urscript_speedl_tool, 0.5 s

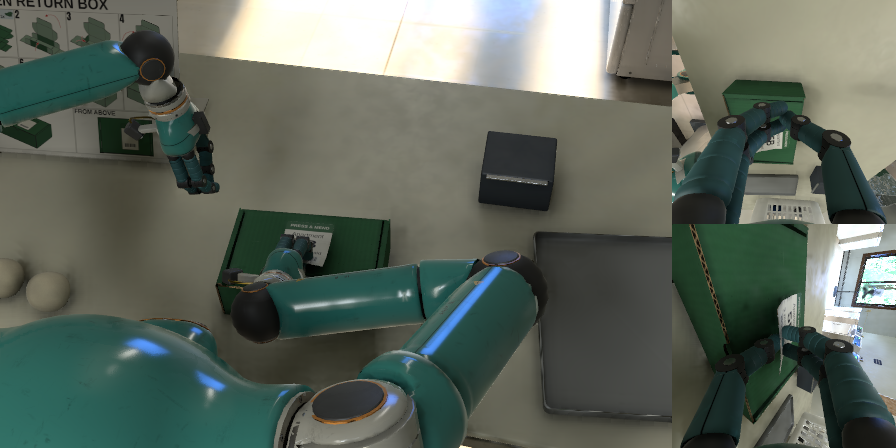R -111 953 778, 13 56 82, 8 -83 56, 0, tips 0 -8 147, 12 5 144, -12 4 145. L -251 884 878, 17 98 -3, 16 1 99, 0, tips 0 4 144, 12 -4 146, -12 -4 146. Base. Camera 1061, -4 75 66, 100 6 0

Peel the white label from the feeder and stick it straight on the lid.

speedl(in_tool([-0.001, -0.004, 0.001, 0.02, 0.00, 0.00]), a=5) # right
rq_move(255) # right
set_thumb([0.000, 0.000, 0.000]) # right
set_index([0.000, 0.000, 0.000]) # right
set_middle([0.000, 0.000, 0.000]) # right
speedl(in_tool([0.000, 0.000, 0.000, 0.00, 0.00, 0.00]), a=5) # left
rq_move(255) # left
set_thumb([0.000, 0.000, 0.000]) # left
set_index([0.000, 0.000, 0.000]) # left
set_middle([0.000, 0.000, 0.000]) # left
set_base([0.000, 0.000, 0.000])
